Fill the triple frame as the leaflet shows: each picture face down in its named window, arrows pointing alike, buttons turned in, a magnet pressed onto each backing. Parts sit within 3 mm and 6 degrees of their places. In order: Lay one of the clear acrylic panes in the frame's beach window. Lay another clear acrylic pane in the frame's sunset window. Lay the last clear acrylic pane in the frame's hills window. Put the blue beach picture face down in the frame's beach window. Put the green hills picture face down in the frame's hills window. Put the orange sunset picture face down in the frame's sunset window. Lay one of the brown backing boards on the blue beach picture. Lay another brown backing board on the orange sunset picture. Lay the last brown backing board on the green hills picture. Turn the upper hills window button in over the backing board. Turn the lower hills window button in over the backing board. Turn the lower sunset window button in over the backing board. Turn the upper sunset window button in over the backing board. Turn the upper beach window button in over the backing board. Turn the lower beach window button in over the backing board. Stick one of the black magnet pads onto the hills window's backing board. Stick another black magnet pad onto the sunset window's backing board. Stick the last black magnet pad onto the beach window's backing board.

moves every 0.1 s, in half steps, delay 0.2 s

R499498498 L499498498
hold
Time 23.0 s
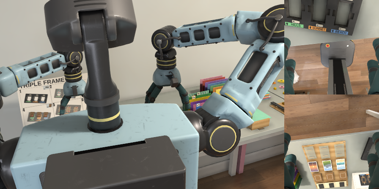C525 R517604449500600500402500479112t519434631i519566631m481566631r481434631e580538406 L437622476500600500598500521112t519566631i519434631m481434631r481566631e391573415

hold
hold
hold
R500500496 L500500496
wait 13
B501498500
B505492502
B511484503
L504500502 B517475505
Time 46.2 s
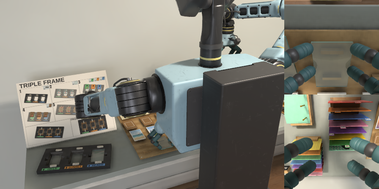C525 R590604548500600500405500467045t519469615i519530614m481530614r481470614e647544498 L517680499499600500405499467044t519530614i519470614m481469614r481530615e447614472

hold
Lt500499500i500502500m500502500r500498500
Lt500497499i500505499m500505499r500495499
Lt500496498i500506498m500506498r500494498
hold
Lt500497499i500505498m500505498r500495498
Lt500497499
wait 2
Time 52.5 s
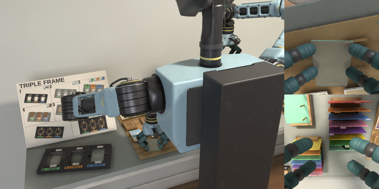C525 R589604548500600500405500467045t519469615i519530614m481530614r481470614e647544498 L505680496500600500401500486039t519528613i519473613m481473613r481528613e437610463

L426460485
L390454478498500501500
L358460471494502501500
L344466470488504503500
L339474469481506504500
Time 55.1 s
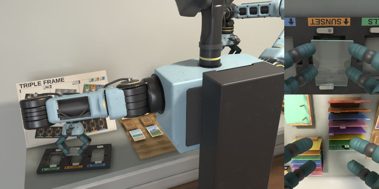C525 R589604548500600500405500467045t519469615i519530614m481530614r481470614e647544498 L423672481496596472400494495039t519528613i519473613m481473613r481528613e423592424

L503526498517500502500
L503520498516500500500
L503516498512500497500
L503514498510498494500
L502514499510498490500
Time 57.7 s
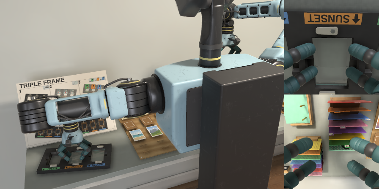C525 R589604548500600500405500467045t519469615i519530614m481530614r481470614e647544498 L424679481502599486400501493041t519529614i519472615m481471615r481529613e423592419

L501482497i500500499m500500499
L501478497i500499499m500499499r500501500
L502478499
L502484499
hold
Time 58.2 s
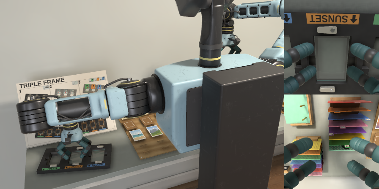C525 R589604548500600500405500467045t519469615i519530614m481530614r481470614e647544498 L424676481502599486400501493045t519531615i519470615m481470615r481530615e423591418

hold
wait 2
R503498498
R509498499501498502500
R523496500501492502500e513504490
R540496505502486503500e523510480
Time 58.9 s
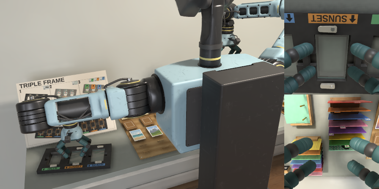C525 R589604548500600500406500467045t519469615i519530614m481530614r481470614e647545498 L424675481502599486400501493045t519531615i519469614m481470615r481531614e423591418

R559494505505478504500e533516469
R572498505504470507500e543528463
R582502501505460509500e552540458
R584510498505448513500e557554455
R579520493506436515500e558566457
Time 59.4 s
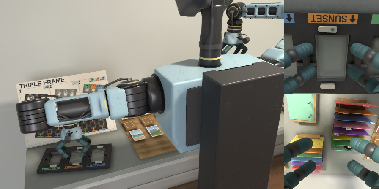C525 R600604549496600502412497453045t519469615i519530614m481530614r481470614e654549492 L424675481502599486400501493045t519531615i519469614m481470615r481531614e423591418

R567532489507424517500e555580464
R549544485508412518500e550594475
R524554486510398522500e541602490
R496560486513384523500e530608508
R467560487517372522500e515608530
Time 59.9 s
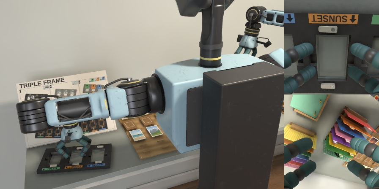C525 R612610548482598501446491416045t519469615i519530614m481530614r481470614e665565485 L424675481502599486400501493045t519531615i519469614m481470615r481531614e423591418

R443556489523362519500e501600550
R421548490527354514500
R409538490531350510500e472570576 Le498502501
R404526491534348506500
R404514491533350502500
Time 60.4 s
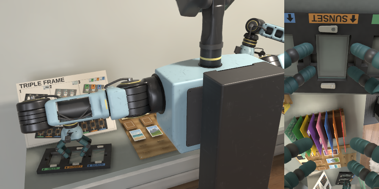C525 R602620546473596492535502407045t519469615i519530614m481530614r481470614e665584494 L424674481502599486400501493045t519531615i519469614m481470615r481531614e423591418

R413508490535356496500e444532588
R424500493532366491500e451476572 Le498506501
R439496494530378485500e455450558 Le500506500
R453490495527392482500e459442549 Le497496502
R467490496523408480500e463454540
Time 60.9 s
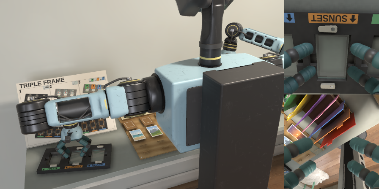C525 R585623545484598491596513477045t519469615i519530614m481530614r481470614e656587509 L424675481502599486400501493045t519531615i519469614m481470615r481531614e423592418

R478490499518426483500e467460531
R487492501514444485500e475468521
R492494502510462490500
R497496499505478493500
hold
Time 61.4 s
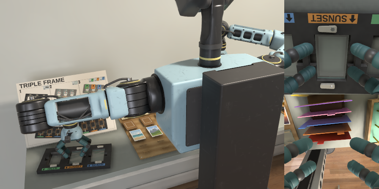C525 R580621545499600499596502528045t519469615i519530614m481530614r481470614e650580515 L424675481502599486400501493045t519531615i519469614m481470615r481531614e423591418

hold
R502500499
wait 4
R504500500
hold
hold
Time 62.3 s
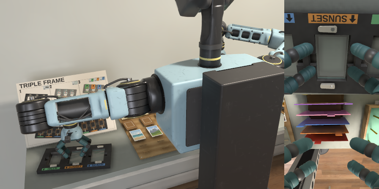C525 R580621545500600500595500532045t519469615i519530614m481530614r481470614e649579516 L424675481502599486400501493045t519531615i519469614m481470615r481531614e423591418

hold
hold
L519490501
L542480505
L587474514
L626474522502496499500
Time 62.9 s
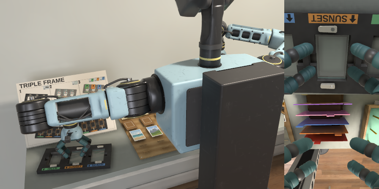C525 R580621545500600500595500532045t519469615i519530614m481530614r481470614e649579516 L425674481502599486400501493045t519531615i519469614m481470615r481531614e423591418

L654478527503492501500
L669482529504488500500e497512562
L676486528507486500500e500514581
L677490530507484500500
L678492529509482499500
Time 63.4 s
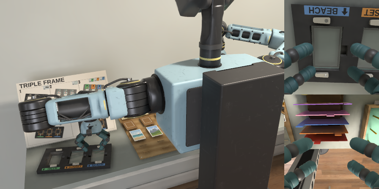C525 R580621545500600500595500532045t519469615i519530614m481530614r481470614e649579516 L447670486501599487400500490045t519531615i519469614m481470615r481531614e423593423

L678494529510480501500
L678498529510480501500
L680500528510480501500
L680502528509480499500
L680504528509480499500e595544644
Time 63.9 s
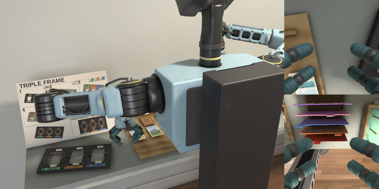C525 R580621545500600500595500532045t519469615i519530614m481530614r481470614e649579516 L481669492500600493402499478045t519531615i519469614m481470615r481531614e426598445

L681506529509482499500
L678508529509486499500
L670512526506490499500
L656518523
L621522518503496498500
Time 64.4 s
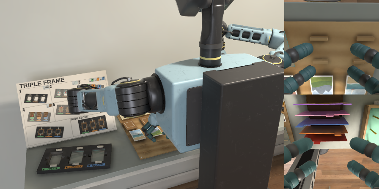C525 R581621545500600500595500532045t519469615i519530614m481530614r481470614e649579516 L518670499499600498406499466045t519531615i519469614m481470615r481531614e449609477

L586522513
L547516505
hold
hold
hold
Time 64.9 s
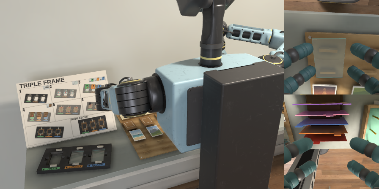C525 R581621545500600500595500532045t519469615i519530614m481530614r481470614e649579516 L538673502499600499407499463045t519531615i519469614m481470615r481531614e464613485

hold
hold
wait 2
L496500498
hold
hold
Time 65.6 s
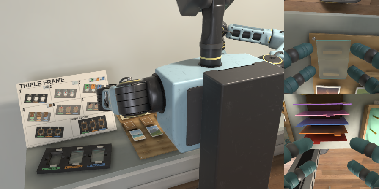C525 R581621545500600500595500532045t519469615i519530614m481530614r481470614e649579516 L539674503500600500407500463045t519531615i519469614m481470615r481531614e465613485

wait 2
L497508502
L491516505
L491526505
L493530504
L495526503
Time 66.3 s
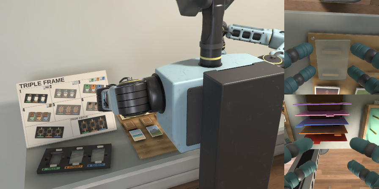C525 R581621545500600500595500532045t519469615i519530614m481530614r481470614e649579516 L538675503500600500407500464045t519531615i519469614m481470615r481531614e464614484

L498520501
L499512498
hold
hold
Li500504497m500503497r500496497
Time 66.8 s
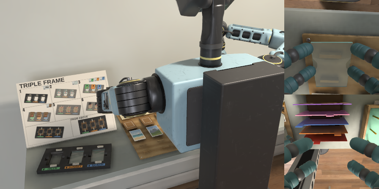C525 R581621545500600500595500532045t519469615i519530614m481530614r481470614e649579516 L537680504500600500407500464045t519531615i519470614m481470614r481531614e464615484

Lt500498499i500504499m500503499r500496499
L498504497t500496499i500506499m500506499r500494499
hold
Lt500496498i500505498m500504498r500496498
Lm500504498
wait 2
Li500504499
hold
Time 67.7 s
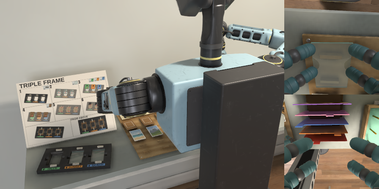C525 R581621545500600500595500532045t519469615i519530614m481530614r481470614e649579516 L538680504500600500407500464039t519528613i519473613m481473613r481528612e464615484

hold
R477498492 L483492494
R450500485 L461480493
R406502473 L420468486e427470473
R369506465 L383462478
R343512457 L352466472
R330520453501500502500e363486567 L339470469498502501500
R329528451e348490558 L333476467494504501500
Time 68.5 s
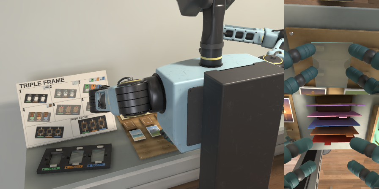C525 R567622542501600500595499532045t519469615i519530614m481530614r481470614e636577525 L525676502500600500407500463039t519528613i519473613m481473613r481528612e450611477

R329536451e341498545 L333480467491508501500
R331546452e341506532 L331484468488512503500
R334554453 L331486468487514501500
R338566455502498503500 L331488468485516502500
R342576455 L330488466482518501500
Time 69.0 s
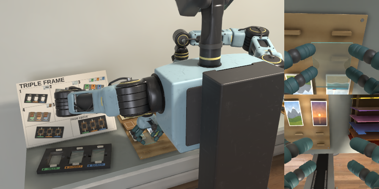C525 R533628534501600500595499532045t519469615i519530614m481530614r481470614e606576534 L493671496500600496405499468039t519528613i519473613m481473613r481528612e429601454

R349590458 L331490468482520501500
R357602460 L330492469480520502500
R371616464 L331494468481520504500
R385628469 L331494468483520503500
R409636474 L331496468483520503500
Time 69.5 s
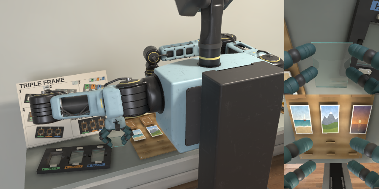C525 R503645526501600500594499533045t519469615i519530614m481530614r481470614e576585529 L460670490499599485402496480039t519528613i519473613m481473613r481528612e423594433

R431636480 L331496468485518502500
R458614487 L331498468485516502500
R478586494 L334500469488514503500
R493550500 L340504470
R500524500 L352506472495506503500t500497498i500505497m500504498r500495498
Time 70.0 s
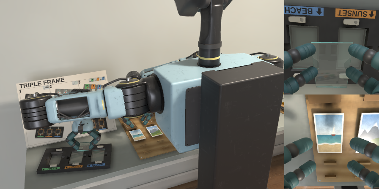C525 R488667521501600500594499533045t519469615i519530614m481530614r481470614e562596520 L430669484497597476400495492039t519528613i519473613m481473613r481528612e423592425

R503508501 L382508476
L417510481
L454508488r500500499
Lt500498499i500503498m500499500r500502500
Li500503499m500498501r500503501
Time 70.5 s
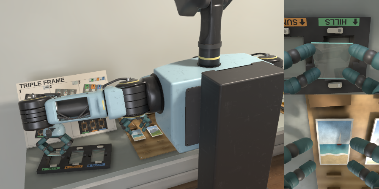C525 R486674521500600501594500533045t519469615i519530614m481530614r481470614e561599519 L402671479496596472400495496039t519528612i519473612m481477611r481523610e423592424

Lt500499500i500502499m500497501
Lr500502501
L502498499i500503499m500499500
Lt500497499i500505498m500502499r500498499
Lm500503499r500497499
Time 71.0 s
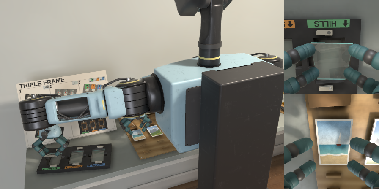C525 R486674521500600501594500533045t519469615i519530614m481530614r481470614e561599519 L400672479495596472400494496039t519528612i519472612m481475611r481525611e423593424

L503498501t500496498
L505496501i500506498m500502499
Lt500495497i500506496m500502498r500498498
Lt500496498i500505497m500500499r500500499
Lt500497499i500504498m500499500r500501500
Lm500498501r500502501
Lt500498499i500503498m500498501r500502501
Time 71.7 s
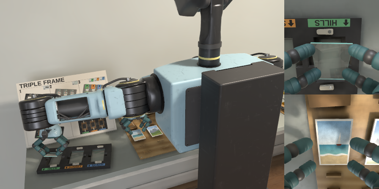C525 R486674521500600501594500533045t519469615i519530614m481530614r481470614e561599519 L401671479495596472400494496039t519528612i519472612m481476610r481524610e423593425

hold
R504504500 Lm500498500r500502500
R505512501
R506520503 Li500502498
R505526501 Li500504498m500501500r500499500
R504526500 Lt500497498
R502522499
R503514501
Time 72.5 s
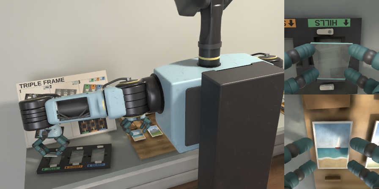C525 R487677522500600500594500533045t519469615i519530614m481530614r481470614e561601518 L401671479495596472400494496039t519528612i519472612m481475610r481525610e423593424

hold
R503502498 Lt500498499
Li500504498m500499500r500501500
Li500503498
Rm500501501 Lt500499499
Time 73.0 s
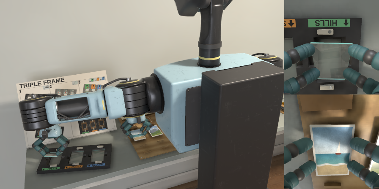C525 R487680522500600501594500533045t519469615i519530614m481530614r481470614e560602518 L401671479495596472400494496039t519527612i519472612m481475610r481525610e423593425

Ri500501501
R503502498t500501500i500498500m500498500r500502500 Lt500498499i500504498
Rt500503499i500495498m500495498r500505498
R502504499t500504499i500494498m500494498r500506498
R502504499
Rt500503498i500496498m500496498r500504498 Li500504497
hold
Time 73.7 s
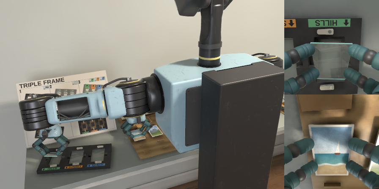C525 R487680522500600501594500533040t519472614i519528613m481528613r481473613e560602517 L401671479495596472400494496039t519527612i519472612m481475610r481525610e423593425

hold
Rt500501500r500504499 L502502499506500499500m500501500r500499500
L503504498513500499500
L503510498522500499500
L503514498529500497500
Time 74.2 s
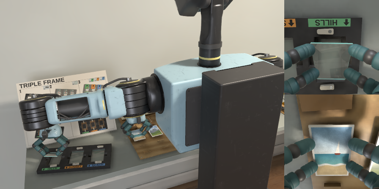C525 R487680522500600501594500533039t519472613i519528613m481528612r481473613e560602517 L401672479495597474400494496039t519528612i519472612m481476610r481524610e423592423

L501518497532498495500
L502518496534498494500m500499500
L501518497531498494500i500503498r500501500
L501518497529498495500t500498499
L501516497524498493500
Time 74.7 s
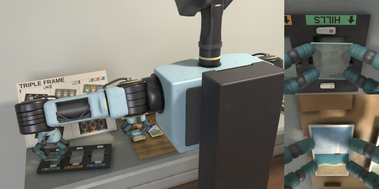C525 R487680522500600501594500533039t519472613i519528613m481528612r481473613e560602517 L401675479498600492400497495039t519528612i519472612m481476610r481524610e423591417

L501512497518498494500i500504498m500501500r500499500
hold
L502502499506500499500
L502500499
hold
